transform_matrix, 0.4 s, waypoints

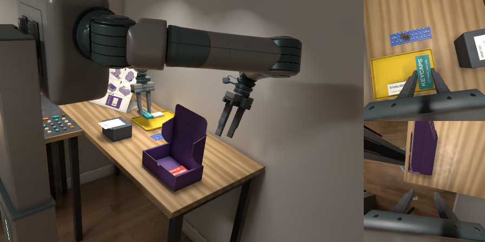R 568 -222 242, -34 0 -94, 94 -1 -34, 66. L 624 410 74, -1 -26 -97, -100 4 0, 45. Base. Camera -283 -891 766, 62 67 -42, 76 -64 10
right matrix: 0.013 0.941 -0.338 0.568 1.000 -0.013 0.001 -0.222 -0.003 -0.338 -0.941 0.242; gripper: 0.066
left matrix: -0.040 -0.999 -0.008 0.624 -0.966 0.041 -0.257 0.410 0.257 -0.003 -0.966 0.074; gripper: 0.045
base: 0.000 0.000 0.000

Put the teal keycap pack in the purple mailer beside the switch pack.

right matrix: 0.013 0.941 -0.338 0.567 1.000 -0.014 0.001 -0.221 -0.004 -0.338 -0.941 0.243
left matrix: 0.372 -0.923 0.100 0.513 -0.891 -0.386 -0.239 0.319 0.259 0.000 -0.966 0.109; gripper: 0.043
